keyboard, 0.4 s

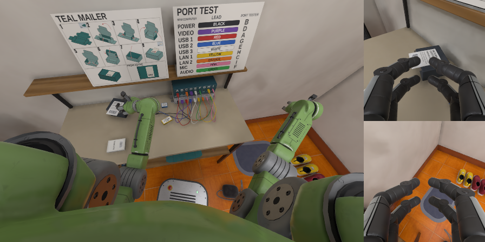R 659 571 429, 56 66 50, 67 -1 -74, 13, tips 18 -14 147, 18 14 146, -18 15 147, -18 -15 147. L -337 551 445, -78 47 42, 47 0 88, 13, tips 18 15 146, 18 -14 147, -18 -15 147, -18 14 147. Base. Camera 737, 0 85 52, 100 -1 0

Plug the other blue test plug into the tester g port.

R> d5 f3 w1 x1 L> d5 r1 w1 B 15 -45 0.2
